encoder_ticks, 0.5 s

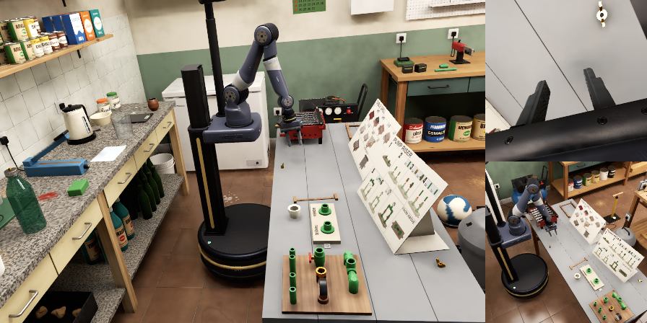R joints 23 40 121 -44 8 -53, 368 -151 115, 18 -18 -97, -94 26 -22, 48. Torso joints 586. Base. Camera 405 -1937 914, -16 88 -44, 99 13 -10
2305,2502,3427,1544,2136,1443,48,586,0,0,2048

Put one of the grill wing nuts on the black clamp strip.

2340,2526,3419,1629,2219,1552,48,586,0,0,2048
